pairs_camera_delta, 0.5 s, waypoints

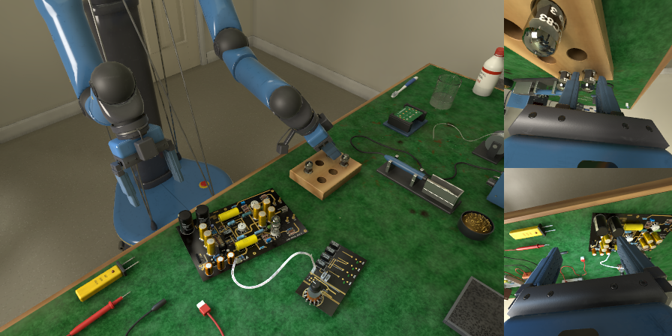R -199 40 757, 24 87 43, 74 -45 50, 94. L 217 -50 990, 62 46 63, -24 -65 72, 30. Camera 678, 0 -74 -67

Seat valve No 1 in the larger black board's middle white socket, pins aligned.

R: position x=+0 y=+0 z=+0 | L: position x=+1 y=+0 z=+0 rotation rx=+0.0 ry=+1.5 rz=+1.4 grip=-16
